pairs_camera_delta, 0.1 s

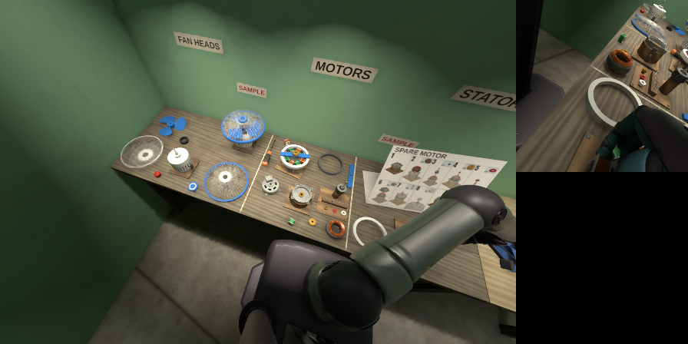R 665 298 749, -5 66 75, -95 -27 17, 11, tips 16 30 124, 15 65 125, 7 45 62, -10 43 56, -22 41 51. Base. Camera 873, 0 -52 -85

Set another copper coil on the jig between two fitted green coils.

position x=+0 y=+0 z=+0 rotation rx=+0.0 ry=+0.0 rz=+0.0 grip=-1 thumb thumb_x=+0 thumb_y=-1 thumb_z=+0 index index_x=+0 index_y=+1 index_z=+0 middle middle_x=+0 middle_y=+0 middle_z=+0 ring ring_x=+0 ring_y=-1 ring_z=+0 little little_x=+1 little_y=-1 little_z=+1 | base forward=+0 left=+0 turn_left=+0.0
